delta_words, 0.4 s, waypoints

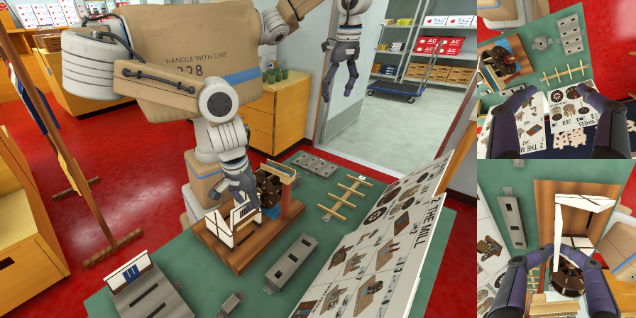R 1 436 446, 14 98 17, -71 -2 70, 2, tips 0 -9 145, 0 9 146. L 286 235 690, 0 100 0, 87 0 49, 66, tips 0 42 146, 0 -41 146. Base. Camera 597, -2 55 84, 100 4 0

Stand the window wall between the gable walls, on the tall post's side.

R left 3 down 28 near 3 tipaway 2 tipright 2 close 2t500514493i500478488 L right 0 open 1t500500500i500500500
